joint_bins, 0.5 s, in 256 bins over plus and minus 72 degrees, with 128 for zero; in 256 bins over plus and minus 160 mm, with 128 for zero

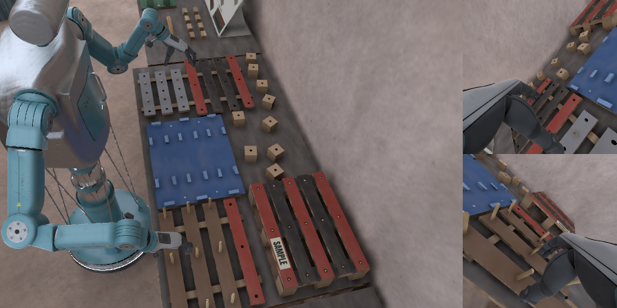R joints -8 54 14 99 63 -60 -14, 413 -481 111, 0 0 -100, 98 19 0, 82, tips 15 -2 124, 21 95 126, 4 96 125. L joints 18 23 10 132 27 -110 9, 415 320 231, 0 0 -100, -100 0 0, 96, tips 15 12 123, 21 -106 124, 4 -106 125. Torso joints 418. Base. Camera 527 -988 1245, 7 62 -78, 100 -5 5

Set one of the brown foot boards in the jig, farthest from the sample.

133 117 115 110 124 143 114 126 128 143 128 128 114 128 128 112 128 128 128 128 128 128 128 128 255 128 128 128 128 128 128 128 128 128 128 128 128 128
